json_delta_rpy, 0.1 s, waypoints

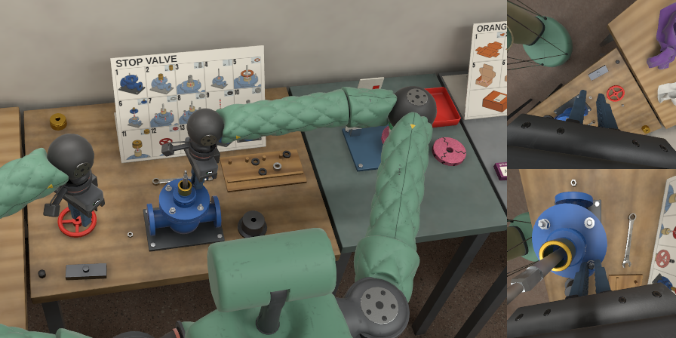R 610 -19 926, -1 7 -100, 99 11 0, 12. L 458 283 1093, 0 0 -100, 81 59 0, 20. Base. Camera -459 309 2437, 56 -25 -79, -29 -95 10

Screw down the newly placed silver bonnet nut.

{"right": {"position": {"x": -1.4, "y": -0.8, "z": 0.1}, "rotation": {"roll": -0.1, "pitch": 0.0, "yaw": -23.0}, "grip": 0.20}, "left": {"position": {"x": -0.6, "y": -0.5, "z": -0.5}, "rotation": {"roll": -0.4, "pitch": -0.2, "yaw": 0.0}}, "base": {"forward": 0.5, "left": 0.1, "turn_left": 0.0}}
